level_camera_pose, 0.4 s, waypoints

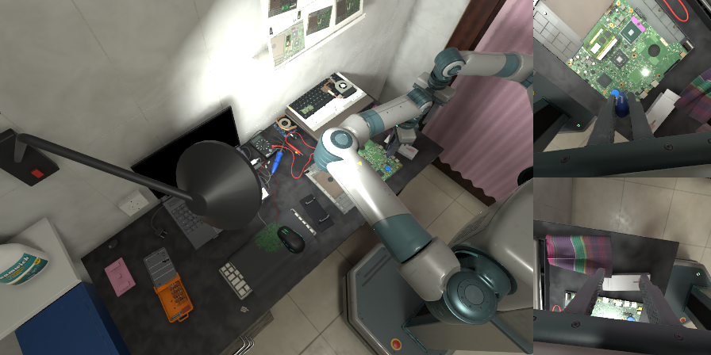R 546 983 787, 0 100 0, 64 0 -77, 61. L 419 1007 645, 0 100 0, 1 0 100, 20. Base. Camera 1131, -5 88 47, 100 5 0
R636746447500600500564500423061 L605752411500600500501500600020 B500500500

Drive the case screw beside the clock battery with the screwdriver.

L605754411500600500501500600000
